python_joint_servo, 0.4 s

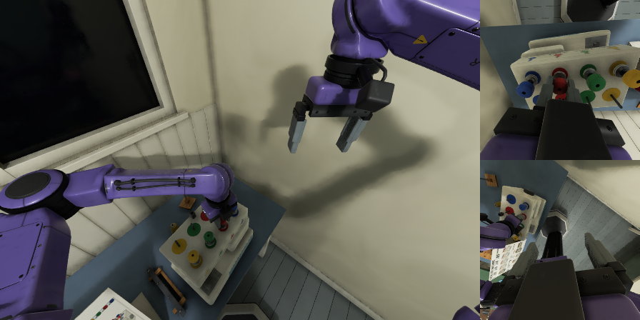R joints 152 41 69 98 7 -134 105, 388 -170 1321, 0 0 -100, 0 -100 0, 94. L joints 98 33 82 118 -54 -101 -28, 390 50 1005, 0 0 -100, -60 80 0, 27. Torso joints 799. Base. Camera 132 -3 1520, 73 -2 -68, -3 -100 0
right.servo_j([2.648, 0.722, 1.203, 1.716, 0.124, -2.340, 1.827])
right.gripper.move(0.094)
left.servo_j([1.708, 0.575, 1.438, 2.054, -0.945, -1.766, -0.487])
left.gripper.move(0.027)
torso.move(0.799)
base.move(0.000, 0.000, 0.000)

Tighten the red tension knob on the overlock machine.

right.servo_j([2.649, 0.723, 1.203, 1.717, 0.124, -2.340, 1.828])
left.servo_j([1.710, 0.577, 1.438, 2.060, -0.954, -1.765, -0.490])
left.gripper.move(0.042)
